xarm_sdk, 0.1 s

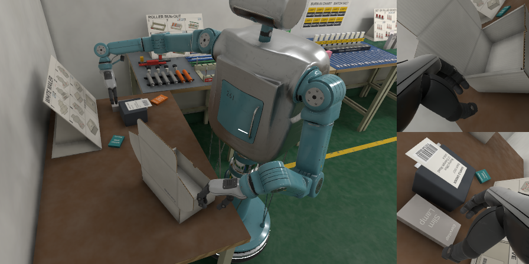R 359 -606 77, -11 -16 -98, 39 90 -19, 70, tips 15 4 124, 21 89 125, 4 89 125. L 417 190 113, 14 -15 -98, -66 72 -21, 29, tips 15 -25 124, 21 -69 125, 4 -69 125. Base. Camera 789 501 766, -53 -58 -62, -77 64 7
right.set_servo_cartesian([358.5, -605.8, 76.8, -169.0, -2.1, 156.5])
right.set_gripper_position(622)
right.move_thumb(15.0, 4.0, 124.4)
right.move_index(21.0, 89.4, 125.4)
right.move_middle(4.0, 89.0, 125.0)
left.set_servo_cartesian([417.4, 189.6, 113.5, -167.8, 0.2, -137.6])
left.set_gripper_position(259)
left.move_thumb(15.1, -24.6, 124.1)
left.move_index(21.0, -68.7, 125.0)
left.move_middle(3.7, -69.1, 124.9)
base.move(0.0, 0.0, 0.0)

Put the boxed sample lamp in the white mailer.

right.set_servo_cartesian([358.6, -606.3, 70.1, -168.9, -2.1, 156.5])
right.set_gripper_position(621)
right.move_index(20.9, 89.0, 125.3)
right.move_middle(4.0, 89.1, 125.0)
left.set_servo_cartesian([417.6, 189.5, 113.3, -167.8, 0.2, -137.6])
left.set_gripper_position(258)
left.move_thumb(15.2, -24.4, 124.1)
left.move_index(21.0, -68.8, 125.0)
base.move(-0.1, 0.0, 0.0)
